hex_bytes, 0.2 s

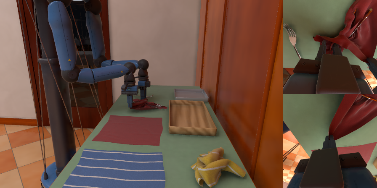R -71 425 1172, 0 100 0, 99 0 -13, 2. L 10 428 1327, 1 100 0, -27 0 -96, 26. Base. Camera 468, 0 29 96, 100 1 0

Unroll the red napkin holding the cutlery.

80B7C880F800800800F688027FE790800800800B8F800800800
